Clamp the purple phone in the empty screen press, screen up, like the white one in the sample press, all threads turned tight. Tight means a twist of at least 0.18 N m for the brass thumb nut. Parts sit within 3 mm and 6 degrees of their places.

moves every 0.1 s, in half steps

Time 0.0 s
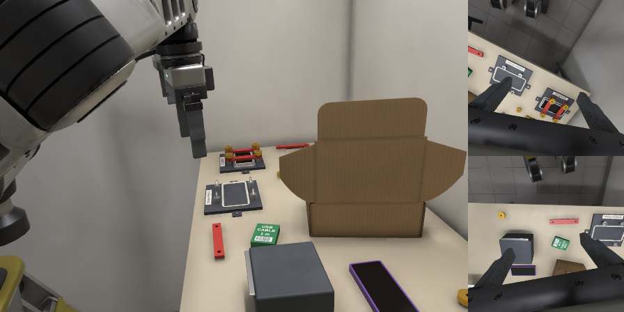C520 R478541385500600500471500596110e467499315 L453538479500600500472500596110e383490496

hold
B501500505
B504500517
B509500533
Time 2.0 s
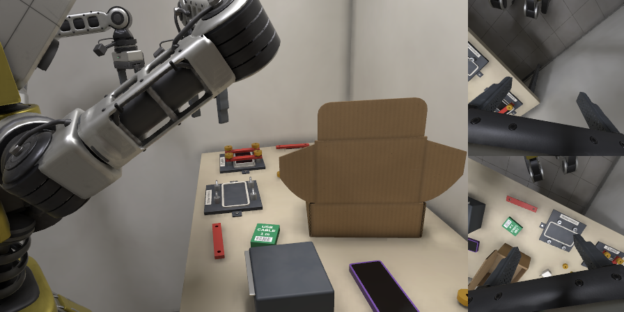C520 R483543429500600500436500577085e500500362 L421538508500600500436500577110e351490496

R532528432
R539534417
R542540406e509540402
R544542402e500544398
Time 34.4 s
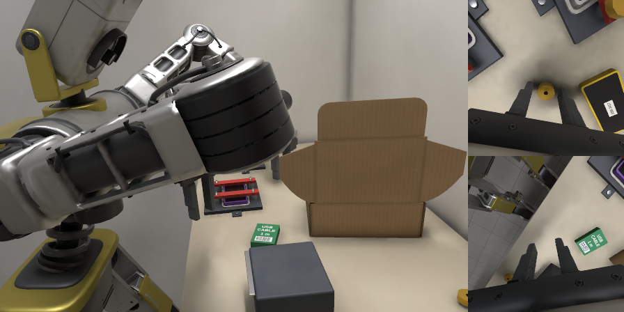C520 R477578393500600500563500578032e497515324 L527602480500600500569500573042e474504505

hold
L500500500500500500477
hold
hold
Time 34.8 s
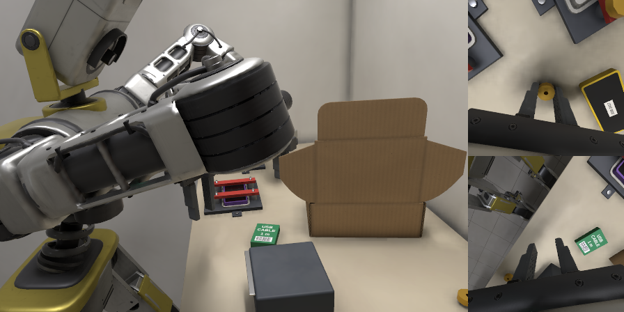C520 R477578393500600500563500578032e497515324 L527602480500600500569500573025e474504505

hold
hold
L500500500500500500492
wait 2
L499478498500480500500
L497458499500456500500e479486508
L495448496500432500500e476484510
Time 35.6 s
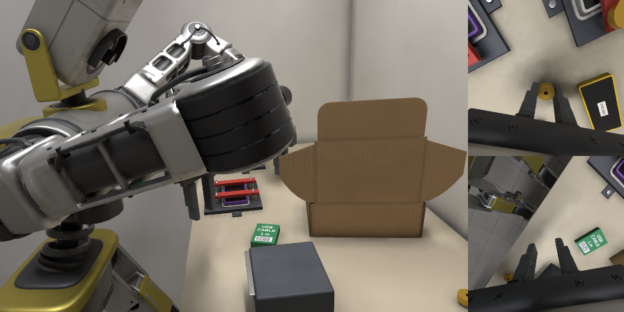C520 R477578393500600500563500578032e497515324 L527597480500600500556500583025e472502505

L492448495500412500500e475484508
L487450489500402500500e474478504
L478454483500398500500e473480505
L469464479500398500500e473478502
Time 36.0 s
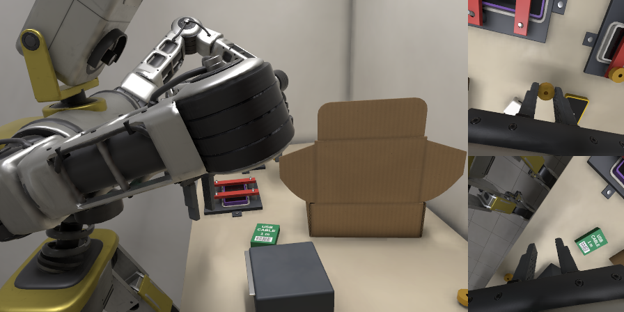C520 R477578393500600500563500578032e497515324 L524587478500600501489499599025e467498507

L464474475498400501500e474482504
L460484472498400501500e476482503
L457492470500398500500e479486501
L456498468500398500500e483490503
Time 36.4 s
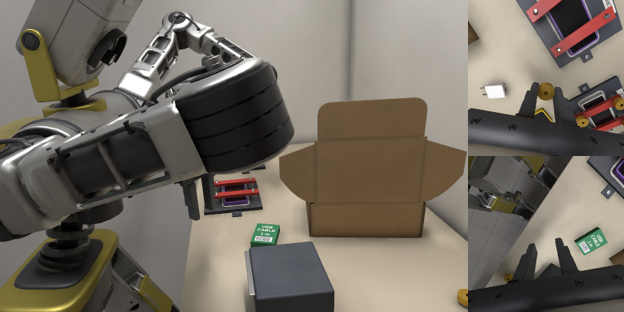C520 R477578393500600500563500578032e497515324 L515583472500600500423500564025e462494507

L456502468500398500500e488490500
L458510469500398500500e492496502
L462518471500400500500e499492494
L472524480500410500500e506484483
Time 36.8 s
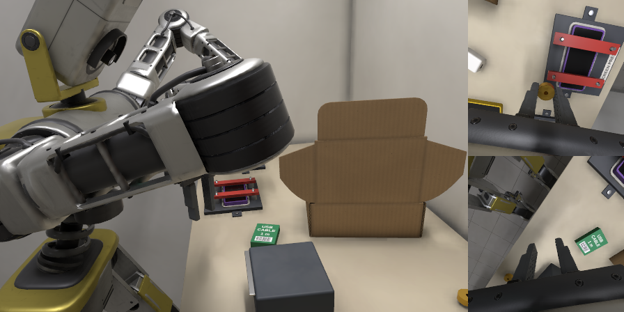C520 R477578393500600500563500578032e497515324 L506585465500600500400500494025e460492506

L481528488500424500500e512480477
L490520494498454501500e510488485
Le501496495
hold
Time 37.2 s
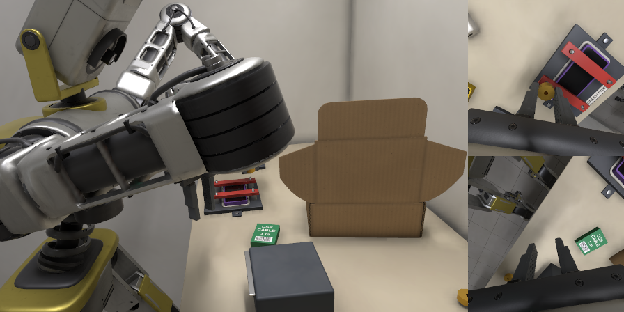C520 R477578393500600500563500578032e497515324 L503589463500600500409500459025e462490503

hold
L500510500e506508503
L499520498e511514507
L499520498e512518509
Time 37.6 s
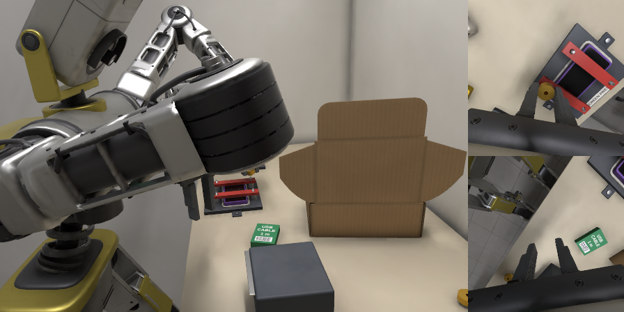C520 R477578393500600500563500578032e497515324 L503591463500600500409500459025e463491503

L500514500e508516509
L500508500e504510507
hold
hold
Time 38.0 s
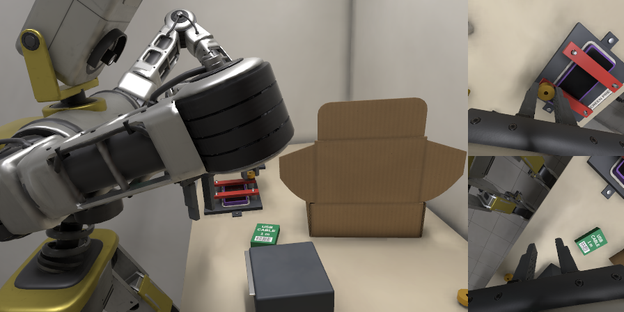C520 R477578393500600500563500578032e497515324 L503593463500600500409500459025e464494505

L500500500500550500500
L500500500500600500500
L500500500500616500500
L500500500500618500500
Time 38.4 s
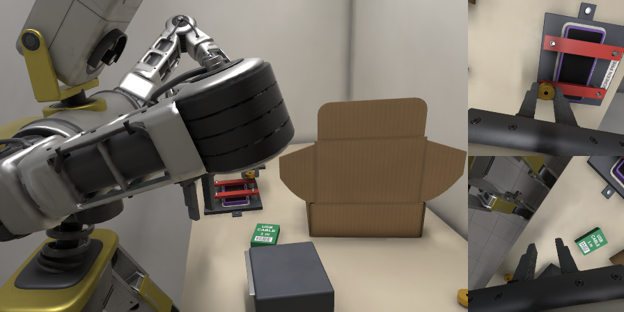C520 R477578393500600500563500578032e497515324 L503593463500600500401500516025e464497508

L500500500500620500500
L500500500500620500500
L500500500500618500500
L500500500500612500500
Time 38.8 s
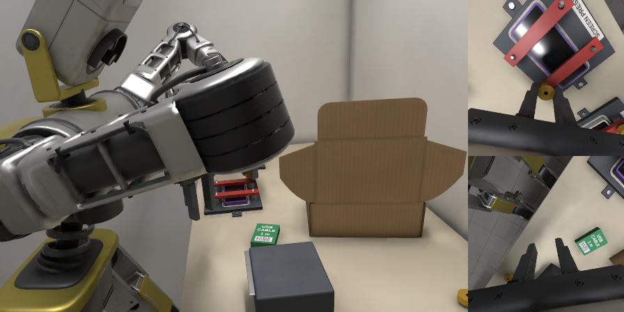C520 R477578393500600500563500578032e497515324 L503593463500600500451500587025e463502512

L500500500500586500500
L500500500500556500500
L500500500500542500500
L500500500500540500500
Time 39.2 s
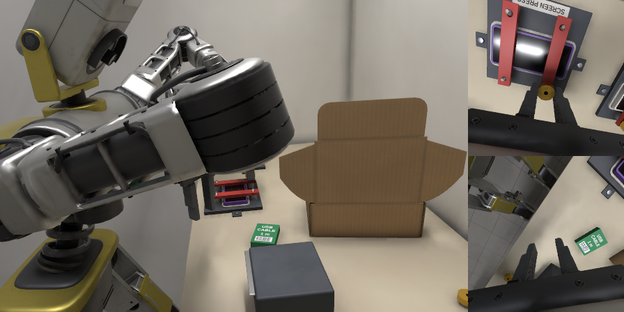C520 R477578393500600500563500578032e497515324 L503593463500600500499500600025e463504513

L500500500500540500500
L500500500500544500500
L500500500500572500500
L500500500500598500500
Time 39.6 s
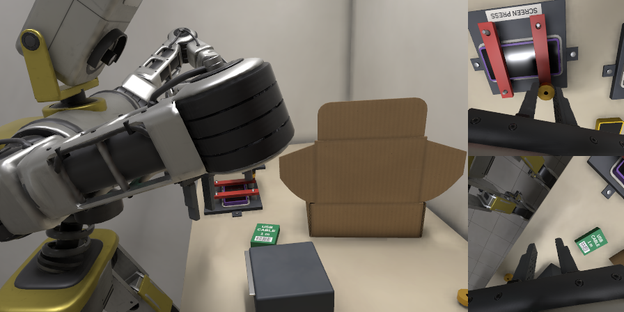C520 R477578393500600500563500578032e497515324 L503593463500600500539500592025e463505514

L500500500500584500500
L500500500500556500500
L500500500500542500500
L500500500500538500500
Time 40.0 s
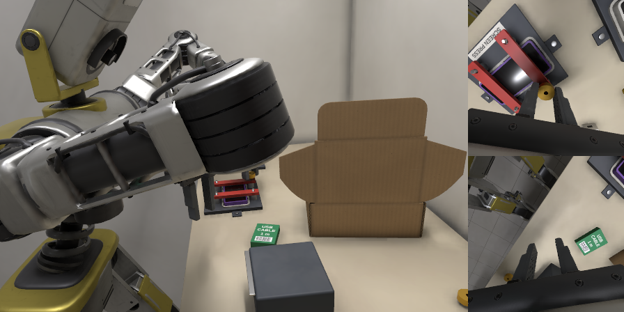C520 R477578393500600500563500578032e497515324 L503593463500600500578500562025e463507514

L500500500500538500500
L500500500500546500500
L500500500500574500500e500512504
L500500500500602500500
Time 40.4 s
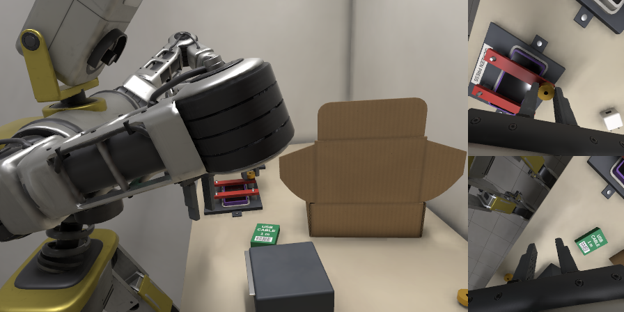C520 R477578393500600500563500578032e497515324 L503593463500600500597500526025e463508515

L500500500500614500500
L500500500500618500500
L500500500500620500500
L500500500500614500500e500516507
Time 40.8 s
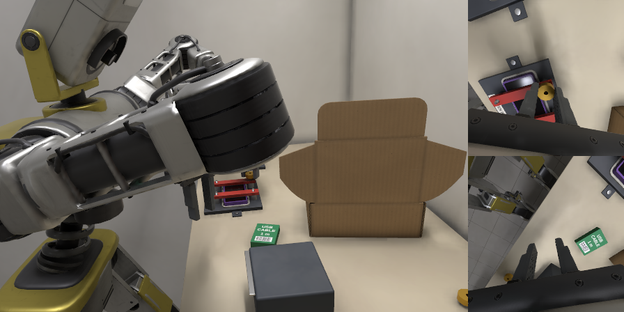C520 R477578393500600500563500578032e497515324 L503593463500600500582500442025e463510516

L500500500500586500500
L500500500500556500500
L500500500500542500500
L500500500500540500500
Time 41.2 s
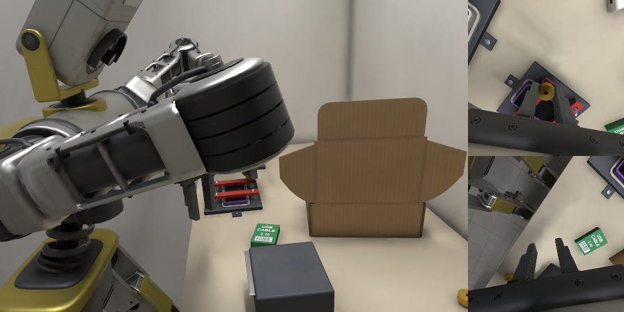C520 R477578393500600500563500578032e497515324 L503593463500600500544500410025e462512517

L500500500500540500500
L500500500500544500500
L500500500500572500500
L500500500500602500500
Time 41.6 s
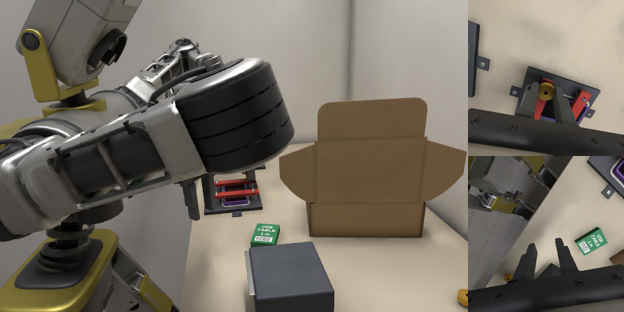C520 R477578393500600500563500578032e497515324 L503593463500600500504500400025e462512517

L500500500500616500500
L500500500500610500500
L500500500500570500500e499512505
hold
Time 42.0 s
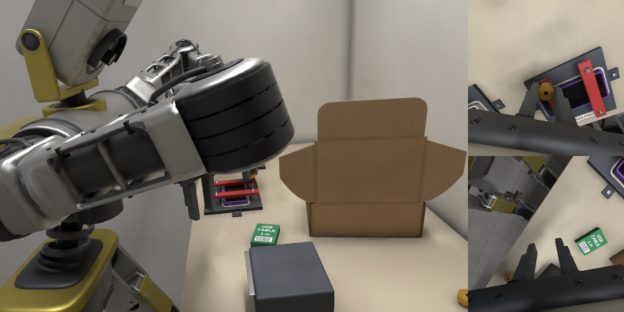C520 R477578393500600500563500578032e497515324 L503593463500600500437500422025e462514518

L500500500500504500500
hold
L500500500500492500517
L500500500500452500500
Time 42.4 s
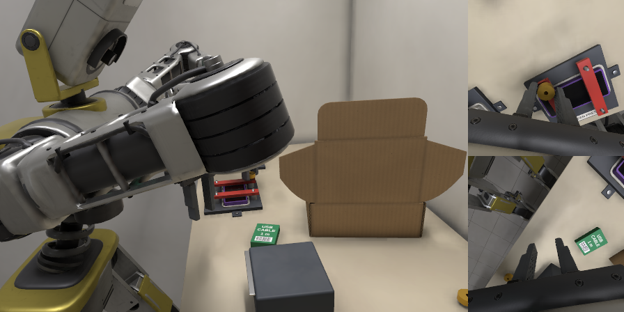C520 R477578393500600500563500578032e497515324 L503593463500600500437500422042e462514518

L502500499500408500500
L502500499500388500500
L500500500500384500500
L500500500500382500500
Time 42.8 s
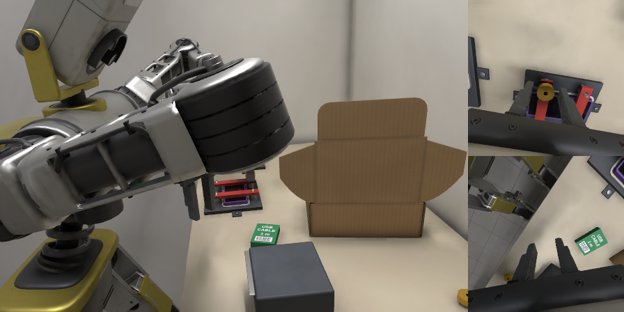C520 R477578393500600500563500578032e497515324 L503593463500600500509500400042e463512517

L500500500500382500500e501496497
L500500500500384500500
L498502501500384500500
L500500500500384500500
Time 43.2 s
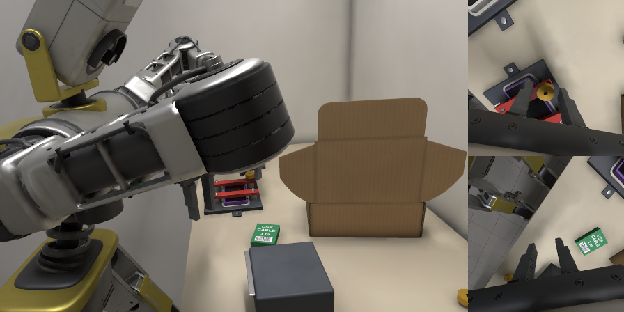C520 R477578393500600500563500578032e497515324 L503593463500600500576500435042e463511516

L500500500500384500500e501494497
L500500500500384500500
L500500500500384500500
L500500500500382500500
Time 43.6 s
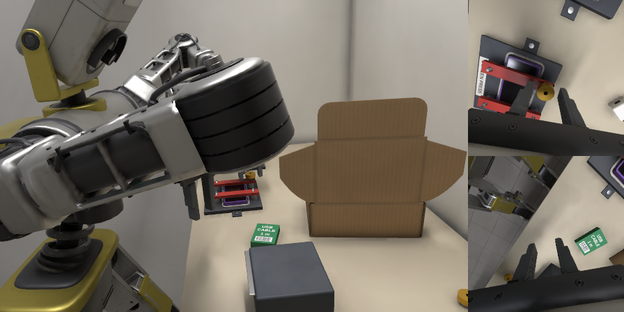C520 R477578393500600500563500578032e497515324 L503593463500600500596500527042e463508515

L500500500500382500500
L499500498500384500500e501492495
L500500500500384500500
L500500500500384500500
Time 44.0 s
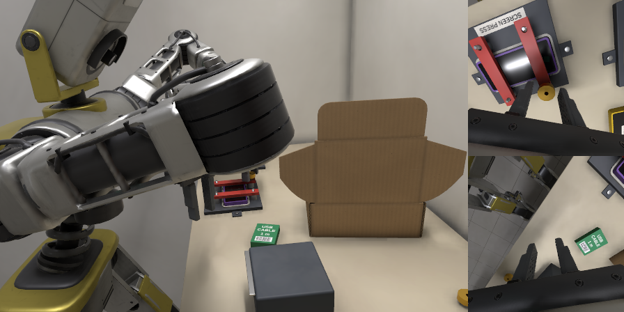C520 R477578393500600500563500578032e497515324 L503593463500600500550500587042e463506514

L500498500500384500500
L500500500500384500500
L500500500500382500500
L500500500500382500500
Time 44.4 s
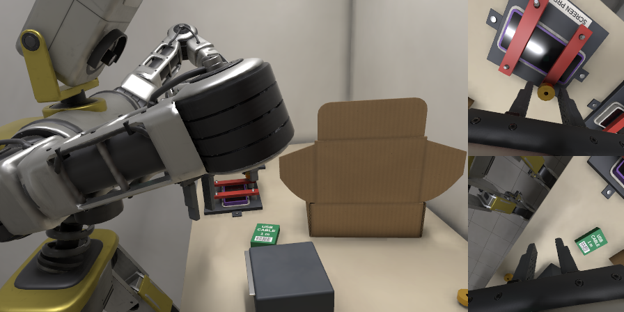C520 R477578393500600500563500578032e497515324 L503593463500600500455500589042e464502511

L500500500499384498500e500488493
L500500500499384498500
L500500500500400500477
L500500500500482500500
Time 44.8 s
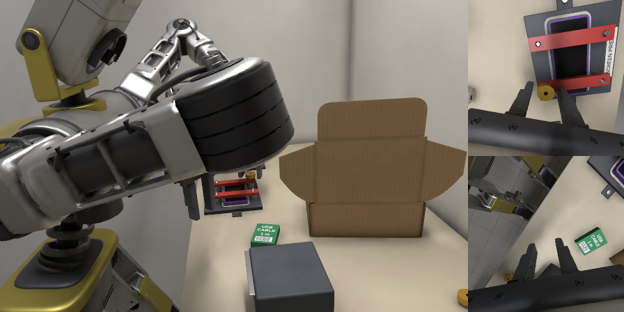C520 R477578393500600500563500578032e497515324 L503593463500600500404500527035e464498509

L500500500500570500500
L500500500500612500500
L500500500500620500500
L500500500500620500500
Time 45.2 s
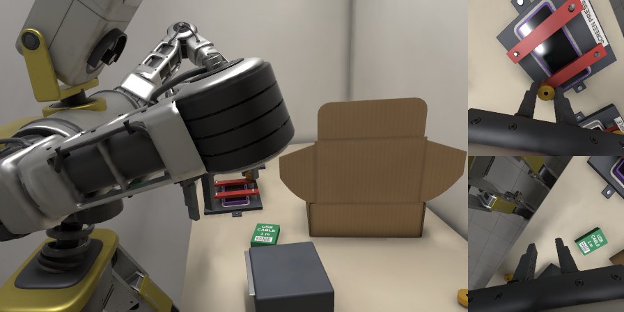C520 R477578393500600500563500578032e497515324 L503593463500600500442500582027e463502511

L500500500500618500490
L500500500500618500500
L500500500500620500500
L500500500500620500500
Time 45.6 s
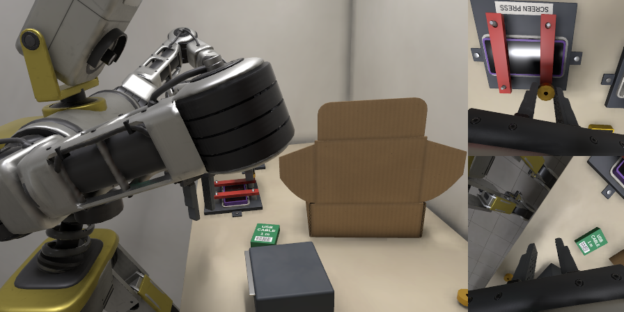C520 R477578393500600500563500578032e497515324 L503593463500600500528500596027e463505514

L500500500500620500500e501518506
L500500500500620500500
L500500500500618500500
L500500500502618499500
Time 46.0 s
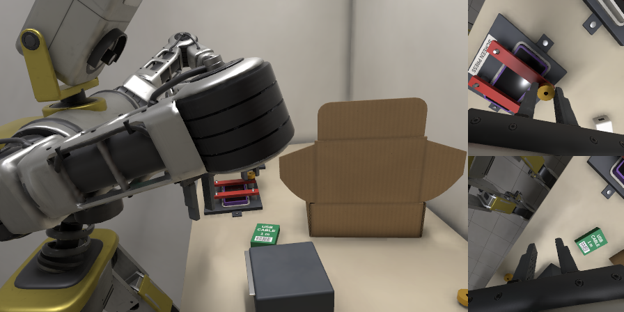C520 R477578393500600500563500578032e497515324 L503593463500600500592500538027e463508515

L500500500502620499500
L500500500500620500500e500514504
L500500500500620500500
L500500500500620500500
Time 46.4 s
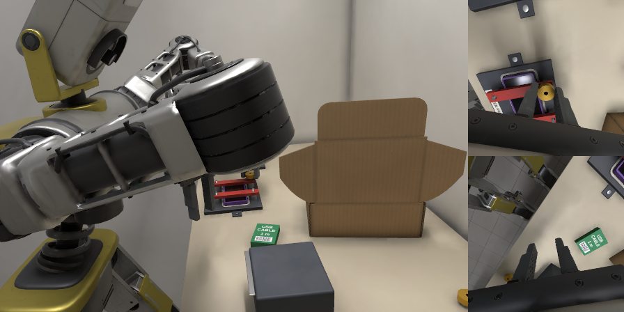C520 R477578393500600500563500578032e497515324 L503593463500600500587500452027e463511516

L500500500500620500500
L500500500500618500500e500512504
L500500500500618500500
L500500500500620500500
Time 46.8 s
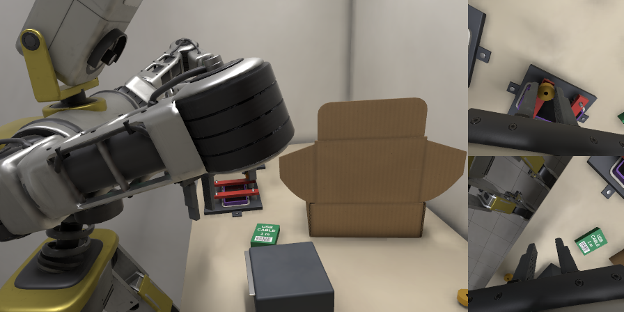C520 R477578393500600500563500578032e497515324 L503593463500600500517500401027e463513517

L500500500500620500500
L500500500500618500500
L500500500500610500500e499510505
L500500500500570500500
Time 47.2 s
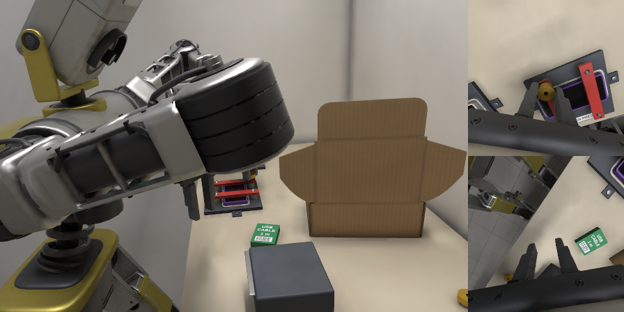C520 R477578393500600500563500578032e497515324 L503593463500600500435500424027e463514518

L500500500500526500500
hold
hold
L500500500500450500515
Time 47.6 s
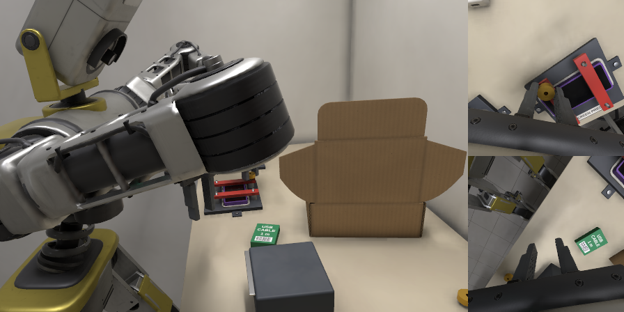C520 R477578393500600500563500578032e497515324 L503593463500600500427500432027e463514518

L500500500500400500500
L500500500500382500500
L500500500500380500500e501496497
L500500500500380500500
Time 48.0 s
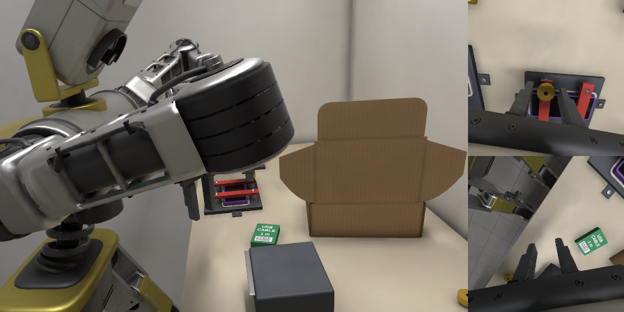C520 R477578393500600500563500578032e497515324 L503593463500600500500500400042e463513517

L500500500500382500500
L500500500500382500500e501494497
L500500500500380500500
L500500500500380500500
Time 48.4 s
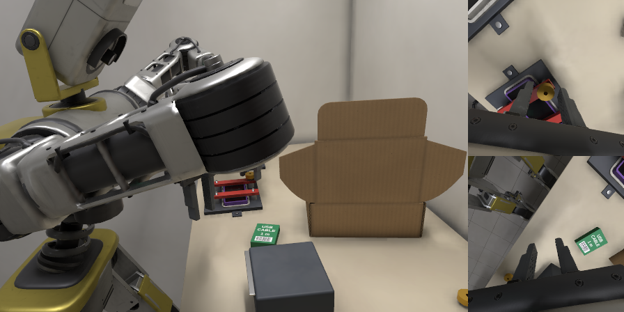C520 R477578393500600500563500578032e497515324 L503593463500600500578500437042e463511517

L499500498500382500500
L500500500500382500500e501492495
L500500500500380500500
L500500500500380500500
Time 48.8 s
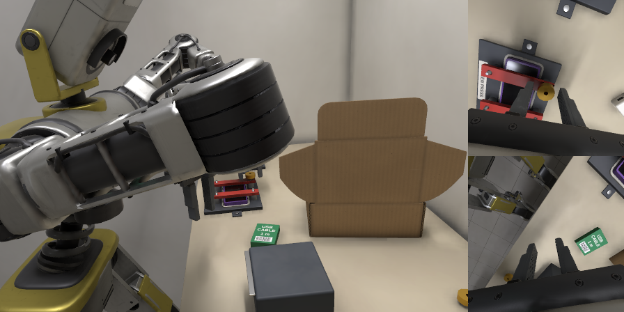C520 R477578393500600500563500578032e497515324 L503593463500600500598500522042e463509515

L500500500500380500500e501492495
L500500500500380500500
L500500500500382500500
L500500500500382500500
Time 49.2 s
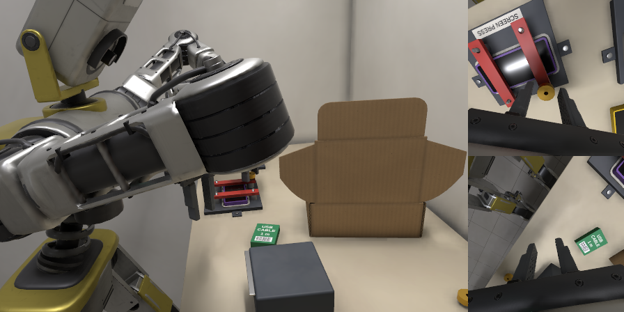C520 R477578393500600500563500578032e497515324 L503593463500600500544500590042e463506514

L500500500500380500500
L500500500500380500500
L500500500499382498500e500490496
L500500500500382500500
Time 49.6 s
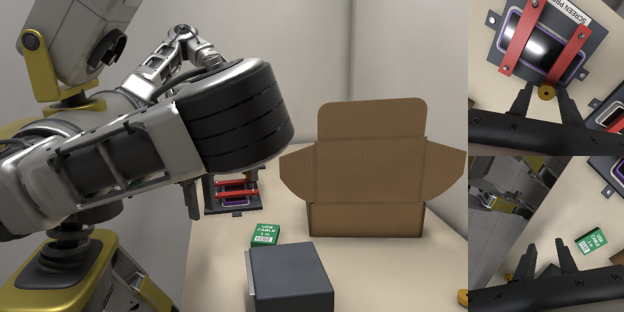C520 R477578393500600500563500578032e497515324 L503593463500600500457500590042e464503512

L500500500498380501500
L500500500500380500500
L500500500500398500477
L500500500500482500500
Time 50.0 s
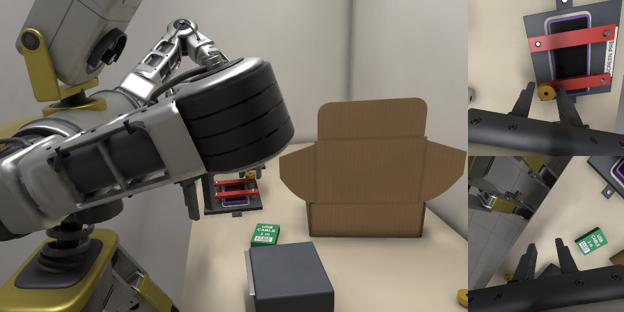C520 R477578393500600500563500578032e497515324 L503593463500600500404500527026e464499509

L500500500499570498500
L500500500500610500500
L500500500500618500492
L500500500500620500500
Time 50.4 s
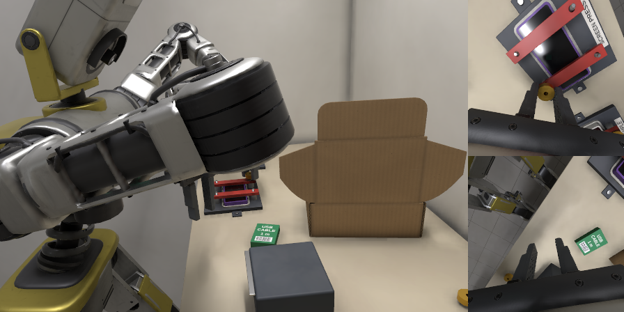C520 R477578393500600500563500578032e497515324 L503593463500600500442500581025e464502511

L500500500500620500500
L502500499500618500500
L502500499500618500500
L502500499500620500500
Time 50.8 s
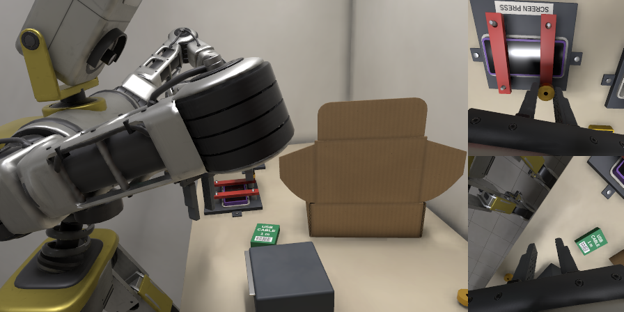C520 R477578393500600500563500578032e497515324 L503593463500600500516500599025e463505513

L500500500500620500500e497520511
L500500500500620500500
L502500499500618500500
L502500499500618500500
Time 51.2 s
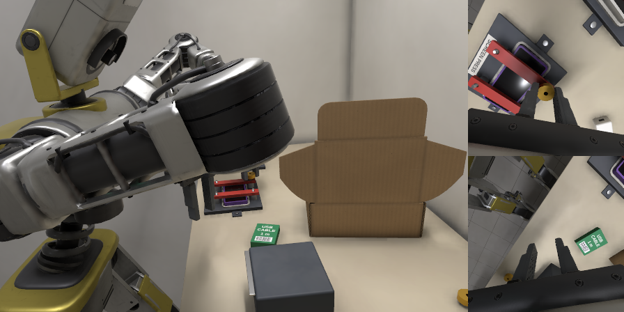C520 R477578393500600500563500578032e497515324 L503593463500600500587500549025e463509515

L502500499500620500500
L500500500500620500500
L500500500500618500500
L500500500500618500500e500514504
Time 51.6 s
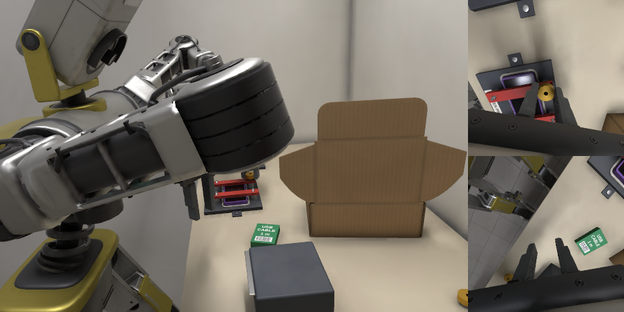C520 R477578393500600500563500578032e497515324 L503593463500600500588500452025e463510516

L499500498500620500500
L499500498500620500500
L500500500500620500500
L500500500500620500500
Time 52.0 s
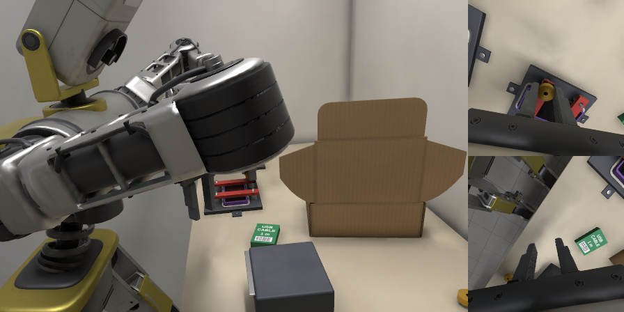C520 R477578393500600500563500578032e497515324 L503593463500600500528500404025e463512517

L500500500500618500500e500512504
L500500500500618500500
L500500500500612500500
L500500500500570500500
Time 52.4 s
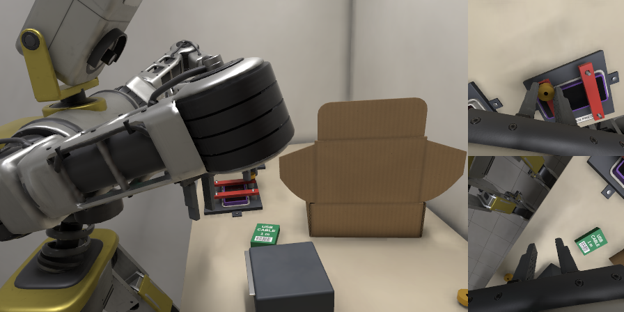C520 R477578393500600500563500578032e497515324 L503594463500600500436500424025e463514518

L500500500500524500500
hold
hold
L500500500500450500517
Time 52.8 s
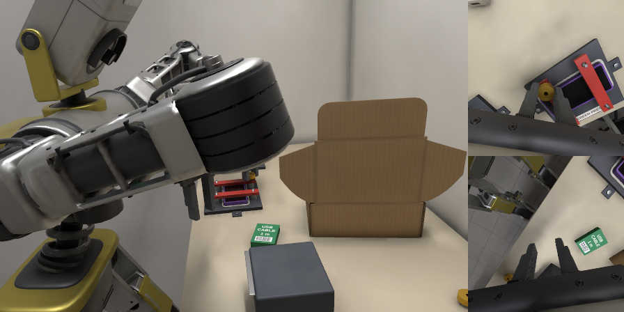C520 R477578393500600500563500578032e497515324 L503594463500600500428500431025e463514518

L500500500500400500500e498498501
L500500500500382500500
L500500500500382500500
L500500500500382500500
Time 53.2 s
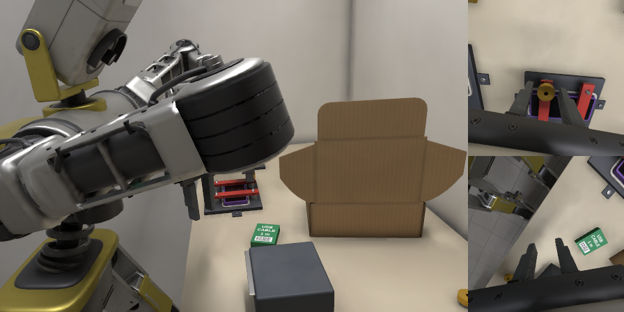C520 R477578393500600500563500578032e497515324 L503593463500600500500500400042e463513517

L500500500500380500500e501496497
L500500500500380500500
L500500500500382500500
L499500498500382500500
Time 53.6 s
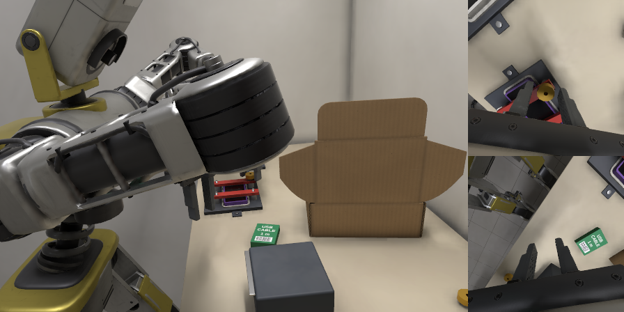C520 R477578393500600500563500578032e497515324 L503594463500600500578500438042e463511516

L499500498500380500500e502492496
L500500500500380500500
L501500502500382500500
L500500500500382500500
